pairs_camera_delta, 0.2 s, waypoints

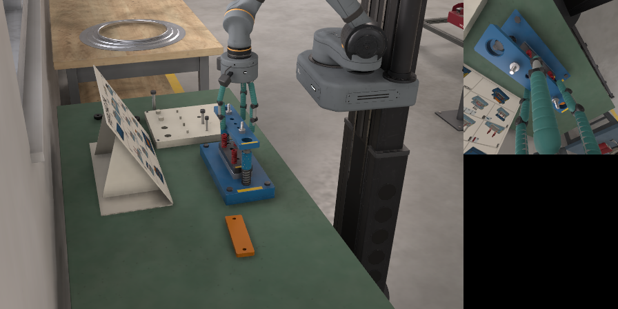R 21 -88 1630, 1 88 48, 96 -14 24, 79. Base. Camera 879, 1 -88 -48

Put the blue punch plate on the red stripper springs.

position x=+0 y=-5 z=-2 rotation rx=-0.2 ry=-0.2 rz=+0.3 grip=-9 | base forward=+0 left=+0 turn_left=+0.0
